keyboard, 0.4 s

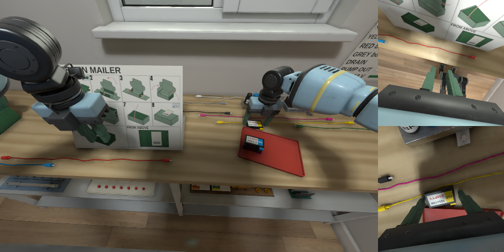R 295 433 414, 0 100 -1, 100 -1 -9, 81. L -235 278 214, 1 100 1, 100 -1 0, 26. Base. Camera 455, 0 74 67, 100 0 0

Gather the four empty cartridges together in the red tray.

R> f1 x21
